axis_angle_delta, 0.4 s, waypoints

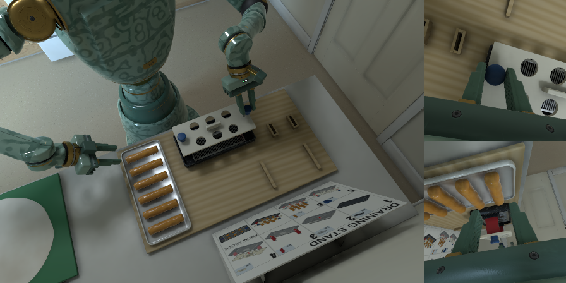R 354 -298 97, 24 68 -70, -94 33 0, 39. L 540 97 148, 44 -12 -89, -28 -96 0, 26. Base. Camera 843 -305 912, -34 28 -89, 68 73 -3

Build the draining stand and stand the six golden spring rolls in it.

right position: 0.0 0.0 0.0
left position: -0.5 -0.4 -0.4; rotation: -0.08 0.04 -1.00 3.0; gripper: 0.0
base: 0.0 0.0 0.0
